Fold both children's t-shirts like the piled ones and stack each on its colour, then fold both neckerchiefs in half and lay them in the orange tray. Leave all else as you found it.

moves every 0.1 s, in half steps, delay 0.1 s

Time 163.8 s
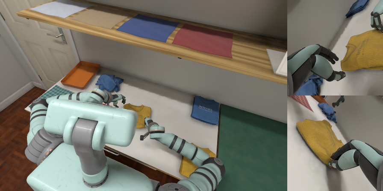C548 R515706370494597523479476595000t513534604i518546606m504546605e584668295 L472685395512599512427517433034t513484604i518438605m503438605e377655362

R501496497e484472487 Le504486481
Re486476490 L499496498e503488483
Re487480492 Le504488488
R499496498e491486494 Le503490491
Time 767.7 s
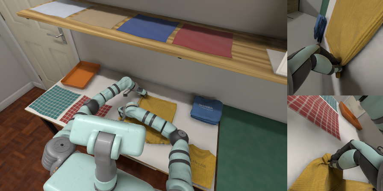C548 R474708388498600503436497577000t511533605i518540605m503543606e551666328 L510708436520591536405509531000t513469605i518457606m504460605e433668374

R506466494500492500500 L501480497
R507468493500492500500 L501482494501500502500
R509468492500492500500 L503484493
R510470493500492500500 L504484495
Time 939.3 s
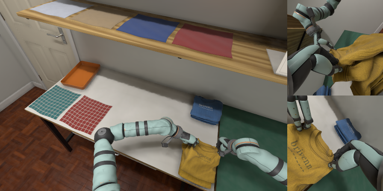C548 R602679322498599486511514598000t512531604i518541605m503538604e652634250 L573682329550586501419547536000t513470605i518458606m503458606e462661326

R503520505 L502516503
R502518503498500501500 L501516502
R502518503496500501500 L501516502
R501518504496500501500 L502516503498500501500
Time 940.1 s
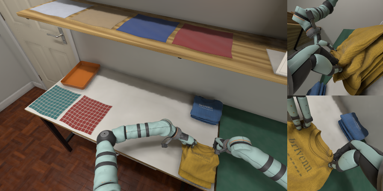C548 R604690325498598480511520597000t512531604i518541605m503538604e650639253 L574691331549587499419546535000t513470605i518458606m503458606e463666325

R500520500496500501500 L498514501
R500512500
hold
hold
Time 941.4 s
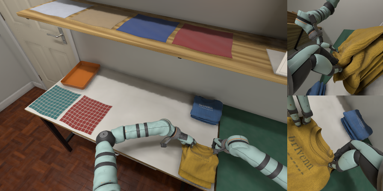C548 R603692325497597477511523597000t512531604i518541605m503538604e650640254 L573690331550587498419547534000t513470605i518458606m503458606e462666325

R488498503 L486498504
R486500504 L483504506
R486502504 L483504506
R492502503 L492506503
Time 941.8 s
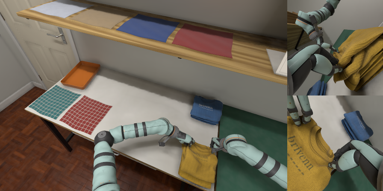C548 R600692326497597477511523597000t512531604i518541605m503538604e648641257 L570690333550587498419547534000t513470605i518458606m503458606e460667324

R499504498 L499510498
R502506496 L501512497
R503504498 L503512498
R502504499 L503510498
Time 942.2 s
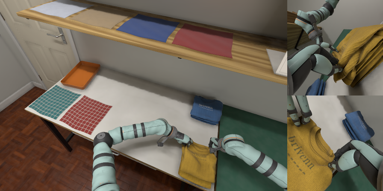C548 R600693326497597477511523597000t512531604i518541605m503538604e648641257 L569692333550587498419547534000t513470605i518458606m503458606e460668324

R501504497 L502510499
R501502497
hold
hold
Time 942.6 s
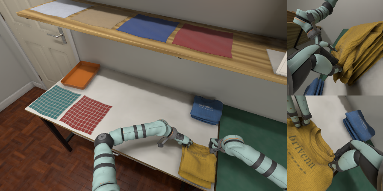C548 R600695327497597477511523597000t512531604i518541605m503538604e648642257 L570695333550587498419547534000t513470605i518458606m503458606e460670323

hold
R503496498 L502498496
R507496496 L507498496
R505496497
hold
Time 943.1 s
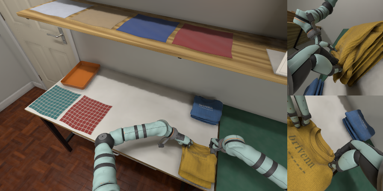C548 R601695326497597477511523597000t512531604i518541605m503538604e648642256 L571695333550587498419547534000t513470605i518458606m503458606e461670324

R501496497499500498500
hold
hold
R500498500504500499500i495472482 L501496497t506459475
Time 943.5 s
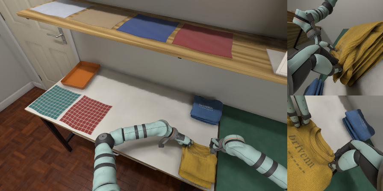C548 R602694326497597476511524596000t512531604i518541605m503538604e648642256 L571695333550587498419547534000t513470605i518458606m503458606e461670324

R499498503509500499500t505533482i496478487m501492495 L502496496t504465481i497522488m502511493
R499496503510500501500t503513494i499496497m500506500 L504494495t501485493i499502498m501497497
R501496502510500501500t501492500i500515500m500516501 Lt500507499i500487500m500488498
R501496502511500498500t501486500i500519501m500519501 L502494496t500513500i500482500m501485500
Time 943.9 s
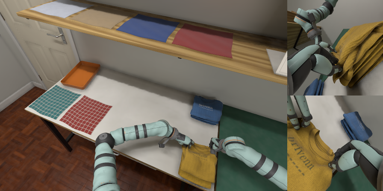C548 R602694327497598482511518598000t512532604i519543605m503541604e649643255 L571694333550587498419547534001t513469604i518455606m502455605e462670324

R500496500511500498500t501483501i499519499m500518500 L504494495t500516501i500482499m501483501
R498496501511500498500t500490500i499509499m500510500 Lt500509501i500491500m501491501
R498496501509500499500t500497500m500504500 L502496496t500503500i500498500
R498496501509500499500i500499500 L505494497
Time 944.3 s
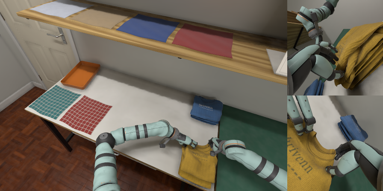C548 R602694328499599490511510599031t513518604i518562605m503561605e650644254 L572694332550587498419547534031t513482605i518438605m503439605e462669324

R501496502511500498500 Lm500501500
R501496502512500500500 L502496496i500501500
R500496500510500501500t500502500i500501500 L502496496
R501496497509500499500t500508499i500497500m500498500
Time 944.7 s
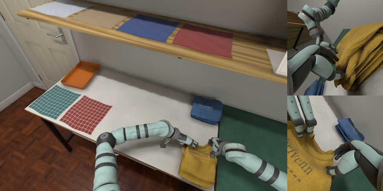C548 R602694329499600498511502599031t513518604i518561605m503561605e651645253 L573694332550587498419547534030t513482604i518439606m503439605e463669324

R498496497511500498500t501514497i500493499m500496499 L501496497
R498496497511500498500t501514497i500491499m500495499
R498496497509500499500t500507498i500495499
Rt500500501i500499500
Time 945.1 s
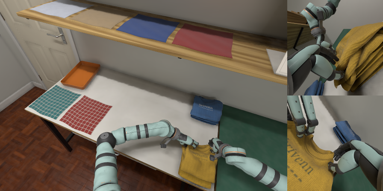C548 R602694329500600505511495599012t514531602i518554604m503557604e652646251 L573693332550587498419547534030t513482604i518439605m503440605e463669324

R501496497t499497502i500501501
Rt499496502i500502501m500499501
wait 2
R499496498502500499500t500499500m500499500 L499496498
R501496502506500498500t500499500 L494492499
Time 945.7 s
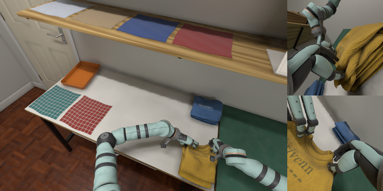C548 R602694329500600506511494599015t513528604i518555605m503555605e652646250 L573693332550587498419547534030t513482604i518439605m503440605e463669324

R503496508509500499500t500498500 L491488501
R504496509509500499500 L489488502
R505496508509500499500 L488486503
R505496511510500501500 L488484503
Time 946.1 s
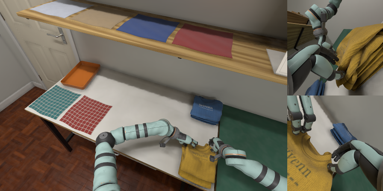C548 R603693331501599511511488599016t513526604i518555605m503554605e653647250 L572692333550587498419547534030t513482604i518439605m503440605e462668324

R507496514511500498500t500495501i500503501m500504501 L487482502e492486503
R507496514511500498500t500492501i500505501m500506501 L487480502
R507492514509498499500m500505500 L487478502501500502500
R509476511504492499500i500503500 L483472504504498509500
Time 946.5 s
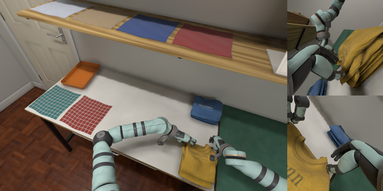C548 R604693335502598519511481598023t513522604i518558606m503558606e653650250 L569689333550587498419547534030t513482604i518439605m503440605e459665324

R510462505503486501500 L478466503506500517500
R511456502501482502500m500501500 L477460501509500521500
R512458500500480500500 L478464500509500521500
R515466486501476497500 L484474498505500516500
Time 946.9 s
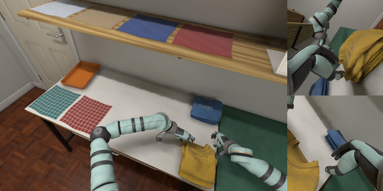C548 R606687337500598521502479598030t513518605i518561606m503560605e654647247 L564682335540592503414536536030t513482604i518440605m503440605e457656326

R517478472501470494500 L490484495504498509500
R520482465500466493500 L492488495502498506500
R520482465500466493500 L492488495502498506500
R520482465500466493500e512480463 L494488494502498506500
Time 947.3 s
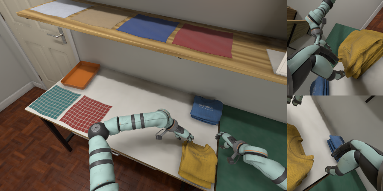C548 R610681332499598521479479596030t513518605i518561606m503561605e658643239 L561679335532595506411527536030t513482604i518440605m503440605e457650326

R520482465500466493500 L493490493502498506500
R519482466500466493500 L491488494503500508500
R519482466500466493500 L492490495504500507500
R520482468500466493500 L492490495503498505500
